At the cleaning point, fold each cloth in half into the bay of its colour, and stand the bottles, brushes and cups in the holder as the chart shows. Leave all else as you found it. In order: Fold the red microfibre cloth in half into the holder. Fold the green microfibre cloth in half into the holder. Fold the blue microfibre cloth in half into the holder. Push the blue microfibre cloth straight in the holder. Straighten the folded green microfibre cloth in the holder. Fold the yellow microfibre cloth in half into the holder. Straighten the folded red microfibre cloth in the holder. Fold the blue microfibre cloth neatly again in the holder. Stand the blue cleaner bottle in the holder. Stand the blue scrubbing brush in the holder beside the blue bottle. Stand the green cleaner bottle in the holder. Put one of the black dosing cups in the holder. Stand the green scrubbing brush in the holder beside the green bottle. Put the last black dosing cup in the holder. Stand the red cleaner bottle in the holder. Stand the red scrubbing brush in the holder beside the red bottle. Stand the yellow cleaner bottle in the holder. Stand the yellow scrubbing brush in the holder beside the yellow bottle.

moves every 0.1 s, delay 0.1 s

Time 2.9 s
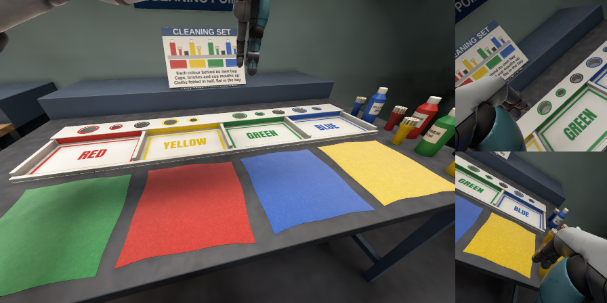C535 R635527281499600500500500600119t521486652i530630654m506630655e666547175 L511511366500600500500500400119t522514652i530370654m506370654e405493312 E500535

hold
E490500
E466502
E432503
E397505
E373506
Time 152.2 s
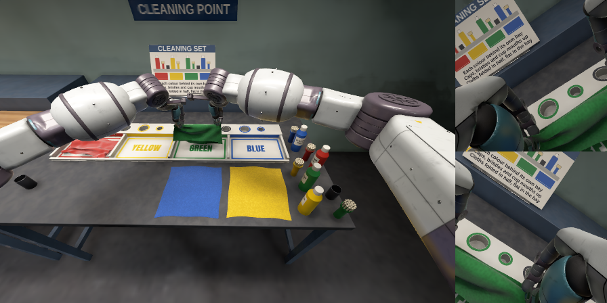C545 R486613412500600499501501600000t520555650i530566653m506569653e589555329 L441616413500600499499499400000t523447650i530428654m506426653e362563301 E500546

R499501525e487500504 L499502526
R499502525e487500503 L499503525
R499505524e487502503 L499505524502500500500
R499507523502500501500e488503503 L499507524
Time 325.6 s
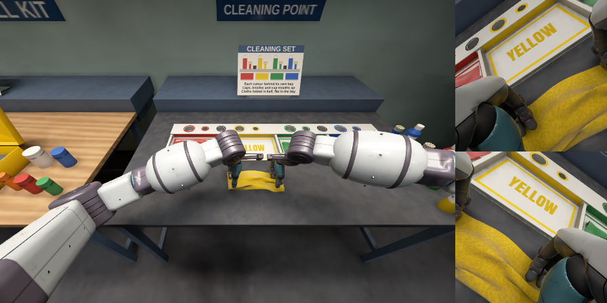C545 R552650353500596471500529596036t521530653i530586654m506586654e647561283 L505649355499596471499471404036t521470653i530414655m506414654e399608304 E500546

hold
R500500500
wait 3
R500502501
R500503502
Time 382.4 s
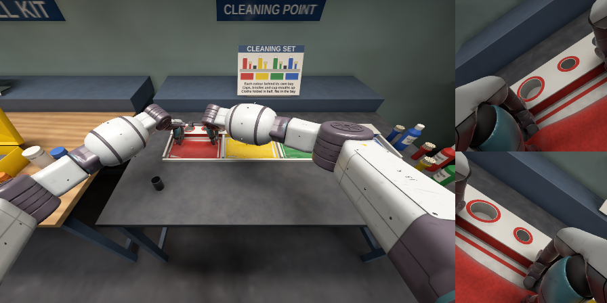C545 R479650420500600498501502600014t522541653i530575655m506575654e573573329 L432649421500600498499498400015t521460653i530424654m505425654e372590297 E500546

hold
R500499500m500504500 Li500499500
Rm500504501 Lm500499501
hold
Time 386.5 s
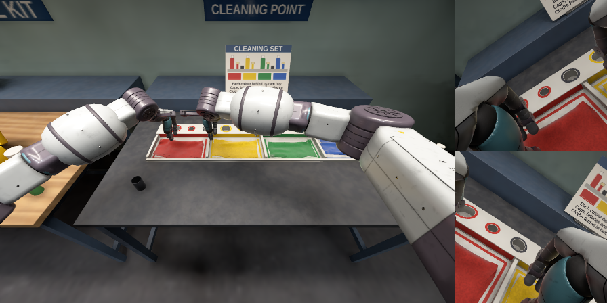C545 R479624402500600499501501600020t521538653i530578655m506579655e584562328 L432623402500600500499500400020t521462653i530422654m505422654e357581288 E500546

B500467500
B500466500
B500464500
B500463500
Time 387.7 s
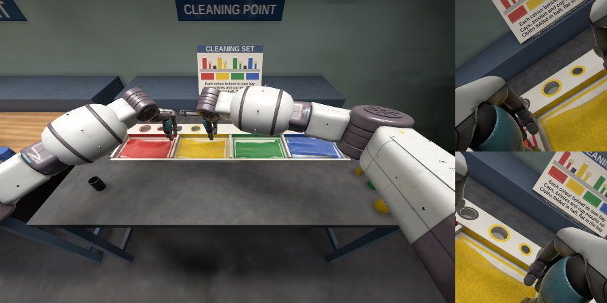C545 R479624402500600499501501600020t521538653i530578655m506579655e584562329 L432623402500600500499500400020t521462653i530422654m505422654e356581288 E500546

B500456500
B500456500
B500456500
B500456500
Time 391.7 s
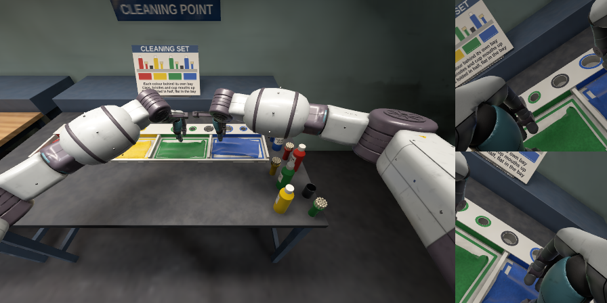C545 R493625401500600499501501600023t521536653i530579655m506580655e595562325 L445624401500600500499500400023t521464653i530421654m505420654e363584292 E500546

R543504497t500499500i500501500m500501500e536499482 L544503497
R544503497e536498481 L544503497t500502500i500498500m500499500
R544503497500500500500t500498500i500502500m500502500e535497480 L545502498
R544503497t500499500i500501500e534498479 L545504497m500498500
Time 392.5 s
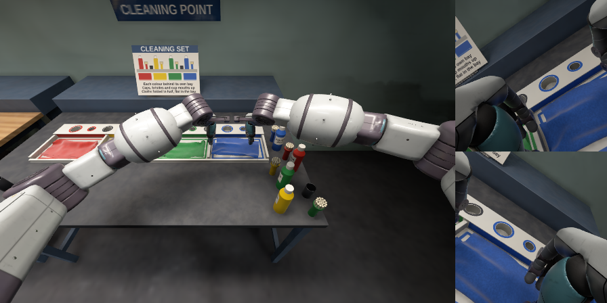C545 R527628399500600500500500600028t521534653i530582655m506583655e623560309 L481627399500600500499500400028t521466653i530418654m505417655e385591307 E500546

R513501499e509499493 L513501499
hold
hold
hold
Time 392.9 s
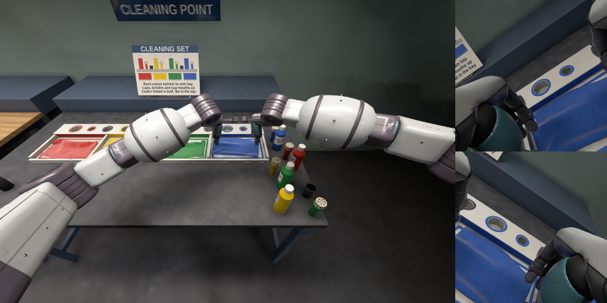C545 R532628398500600500500500600030t521532653i530583655m506583655e628560305 L486627399500600500499500400029t521467653i530417654m505417655e390592309 E500546

hold
R501500500 L501500500
R501500500501500500500 L501500500
R501500500 L502500500
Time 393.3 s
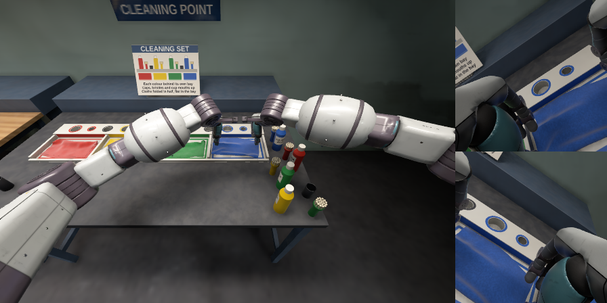C545 R532628398500600500500500600030t521532653i530583655m506583655e628560305 L486627399500600500499500400029t521467653i530417654m505417655e390592309 E500546

R501500500
hold
hold
hold
R500504500t501501500i500499500 L500504502t501501500i500499500m500499500
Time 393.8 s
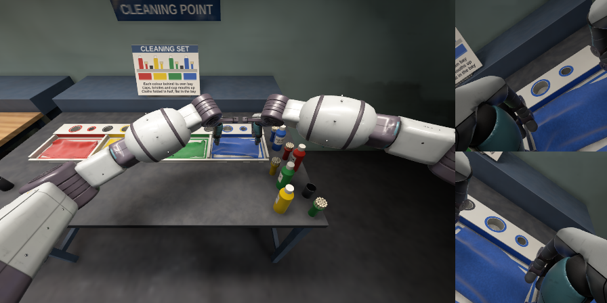C545 R533628399500600500500500600030t521532653i530583655m506583655e628560305 L486627399500600500499500400029t521467653i530417654m505417655e391592309 E500546

R500509500 L500509503501499500500
R499516500501500500500 L500516505
R499520500t500501500 L499520507502500500500t500502500i500499500m500499500
R499523499502500500500 L499522508502500500500t500501500e501506497
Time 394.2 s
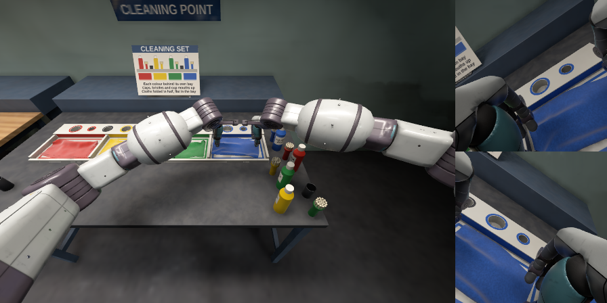C545 R533631399500600501500499600029t522533653i530583655m506583655e628562305 L486630400500600501500501400031t522468653i530416654m505416655e391594309 E500546

R500522500 L499522507502500500500e501506497
R499522499502501500500 L499521507502500500500e502507497
R499522500 L500522506502500500500e502509496
R499523500e497508500 L500523505e503508496
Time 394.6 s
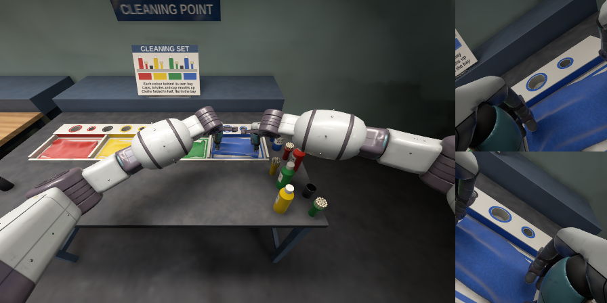C545 R532641398500600503501497600028t522534653i530583655m506583655e627566304 L486640403500600503500503400033t521468653i530416654m505416655e392597308 E500546

R500522500 L499523503
R500518500 L499519501
R500514499 L499514500
R500507500 L500506500
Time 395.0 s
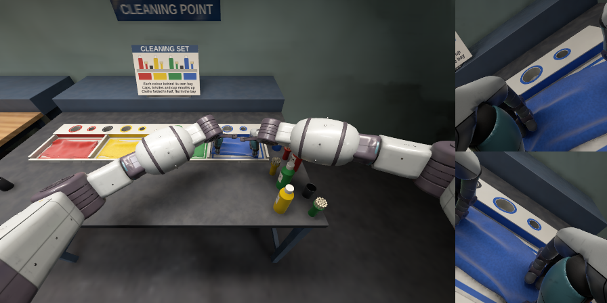C545 R532649398500600503501497600028t522534653i530583655m506583655e626570304 L486648404500600504500504400033t521468653i530416654m505416655e393600306 E500546

hold
R500501500
hold
hold
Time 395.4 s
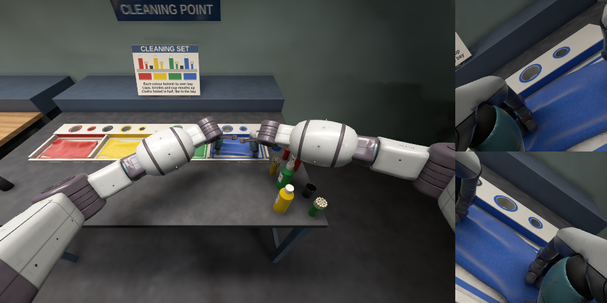C545 R532650398500600504501496600028t522534653i530583655m506583655e625571304 L486649404500600504500504400033t521468653i530416654m505416655e393601306 E500546

hold
hold
L499500500
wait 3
R500501500501500500500 L501502500
R500502500501499499500 L502503500
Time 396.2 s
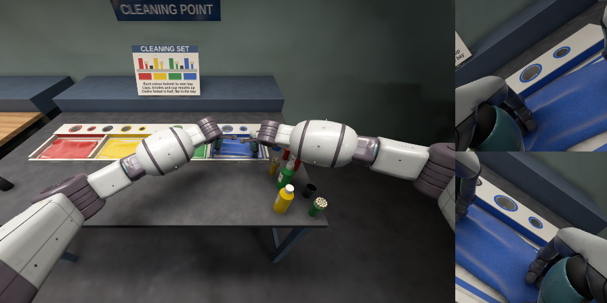C545 R532650398500600504501496600028t522534653i530583655m506583655e625571304 L485649404500600504500504400033t521468653i530416654m505416655e393601306 E500546

L502503500
R500500500501500500500
R500500500
hold
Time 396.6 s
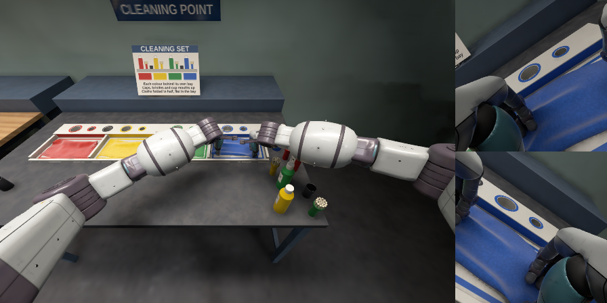C545 R532651398500600505500495600028t522534653i530583655m506583655e625571304 L486650404500600504500504400033t521469653i530416654m505416655e394601306 E500546

hold
R500501501499500500500 L500501501
R500502501i500499500m500499500 Lt500499500i500501500m501501500
R500502501499500500500t500501500i500498500m500498500 Lt500497500i500502500
Rt500502500 L500502500t501491499i500505499m500503499
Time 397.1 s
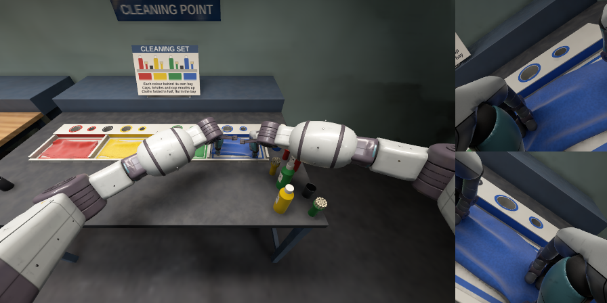C545 R532651399500600504500496600028t522534653i530582655m506583655e625572304 L486650405500600504500504400033t521469653i530416654m505416655e394601306 E500546

Lt501486497i500508498m500505498
Lt501489498
Ri500499500m500499500 Lt501490497i500506498m500504499
Rt500505499i500496499m500497499 Lt500496499i500503500m500503500
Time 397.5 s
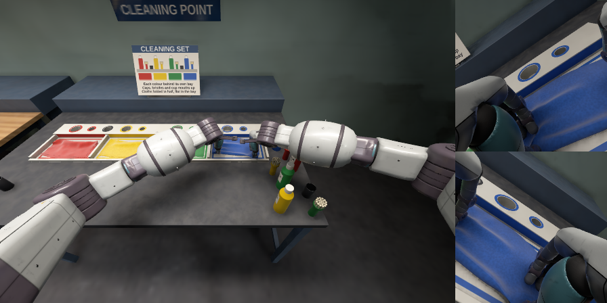C545 R532651399500600504500496600026t521534653i530581655m506581655e625571304 L486650405500600504500504400015t522457651i530423653m506420653e394601306 E500546

Rt501509498i500494499m500496499 Lt500499500
Lt499503501i500499501m500501501
Rt501509498i500494499m500496499 Lt499500500i500501500m500501500
Ri500496499 Lt499501501i500500501
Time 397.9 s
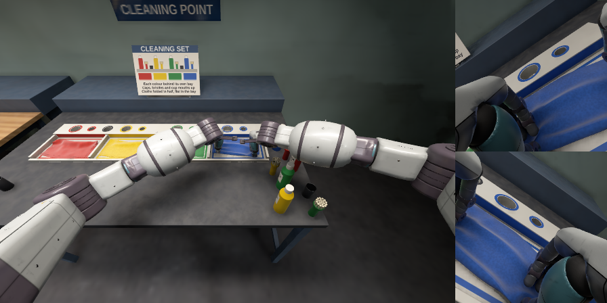C545 R532651399500600504500496600015t522541652i530575654m506578654e625572304 L486650404500600504500504400010t523455651i530426653m506423653e394601306 E500546

Rt500509498i500494498m500496499 Lt500496500i500502500m500502500
Rt500506498 Lt501495499i500503499m500503500
Rt500507498i500496499m500496499 L500500500499500500500t501489497i500507498m500505499
Lt501492497m500505499
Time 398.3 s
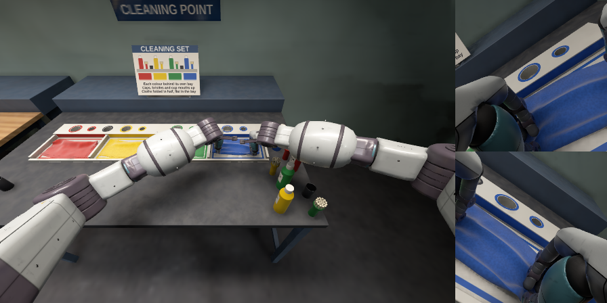C545 R532651399500600504500496600003t523549650i530569652m506574653e625572304 L486650405500600504500504400007t522453651i530427653m506424653e394601306 E500546

Rt500507498i500495499m500496499 Lt501491497i500507498m500505499
L500501500t501492497
Rt501510497i500493498m500496499 Lt501491497i499507498m500503499
Rt501511496i500492497 Li499508498m500503499
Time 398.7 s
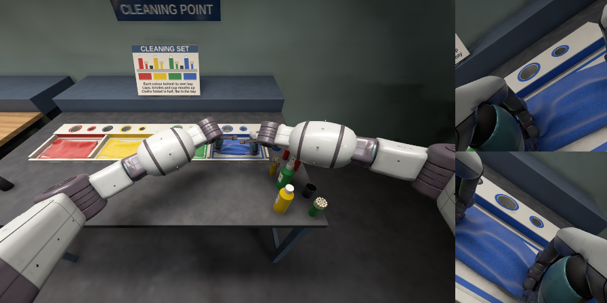C545 R532651399500600504500496600000t523550650i530568653m506571652e625572304 L486650404500600503500503400000t523449650i530430652m506429653e394601306 E500546

Rm500497499 Lt501490497
Rt501511496i499491497 Li500509497m500503499
Rm500498500 Lt501489497i500509497
Lt501489496m500504499
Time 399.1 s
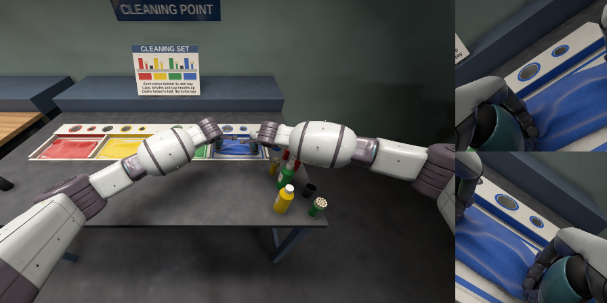C545 R532651399500600504500496600000t522552650i530569653m506568652e625572304 L486650404500600503500503400000t522448650i530430653m506430652e394601306 E500546

Ri500490497m500497500 Li499510496
Rt502511496
R500501500 Lt501488495i500511496
Rt502512496i499490496m501497499
Ri499489496
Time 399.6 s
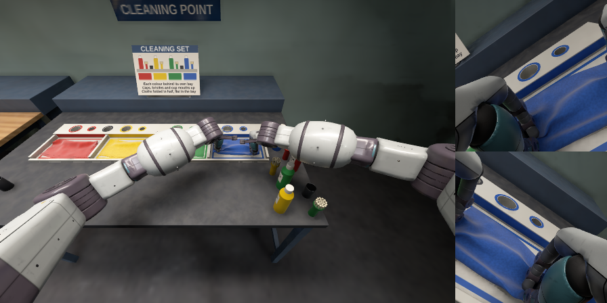C545 R532651399500600504500496600000t522553650i530568654m506567653e625572304 L486650404500600503500503400000t522448650i529430653m506432652e394601306 E500546

Lt501490496m501503499
hold
Rt502512496m500496499 Lt502491497i499508497
hold
R500499500 L500498501
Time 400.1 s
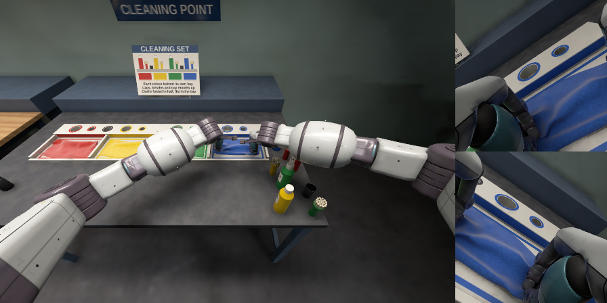C545 R532651399500600504500496600000t522553650i530568654m506567653e625572304 L486650404500600503500503400000t521445649i530433653m506434652e394601306 E500546

R500496501t502513495i499488495m500496498 L500495501i499509497m500502500
R500492501499500500500 L500491501
R500489502 L500489501t502490497
R500487502 L500487501i500510496
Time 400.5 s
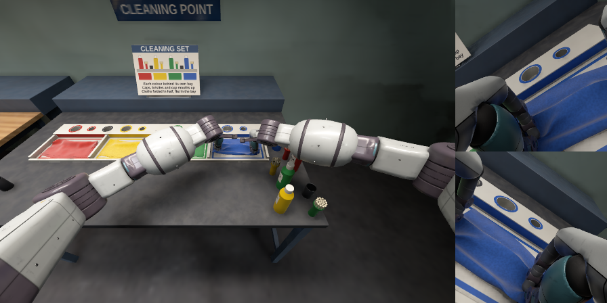C545 R532649399500600503500497600000t521556650i530566653m506564652e625571304 L486648405500600503500503400000t521445650i529432653m506435652e394601306 E500546

R500487502499500500500e501490502 L500487501499500500500m500502499
R500490502 L500490501t500507503i500499501m499498502
Lt500504503i500501501m499501502
R500500500
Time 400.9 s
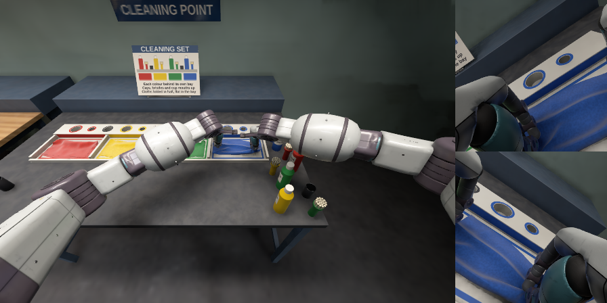C545 R532645400500600502500498600000t520556650i530567653m506564652e625568305 L486644405500600503500503400000t521447651i530432654m506434653e394599308 E500546

Lt501500501i500504500m500502501
Lt501496499i500504499m501501500
Lt502487496i499509497m501504498
L500499500t502484494i499510496m501505497
R500500500 L500498499t502491497i500506498m500502499
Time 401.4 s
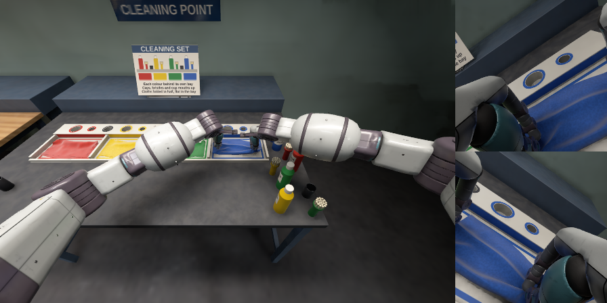C545 R532645400500600502500498600000t520556650i530567653m506564652e625568305 L486644405500600502500502400000t521448653i530434654m506436654e394599307 E500546

L499496499t501499499i500502499m500498500
L499497498t501509501i500495501m499493501
Lt500506500i500498500m500496500
Lt500507500i500495500m500495500
